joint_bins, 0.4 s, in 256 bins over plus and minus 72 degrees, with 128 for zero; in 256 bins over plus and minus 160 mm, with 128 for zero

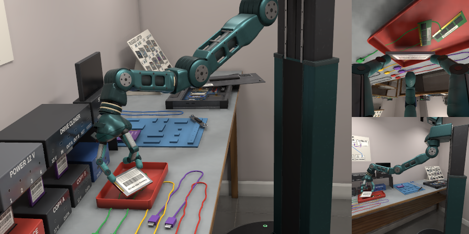R joints -14 57 46 12 -71 -152, 654 233 89, -20 45 -87, -97 4 25, 65, tips 0 -57 153, 50 29 153, 7 -4 122. Torso joints 603. Base. Camera 999 1329 602, -38 -87 -31, -90 42 -6

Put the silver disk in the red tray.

128 128 126 128 130 127 86 128 128 128 128 128 128 128 128 128 128 128 128 128
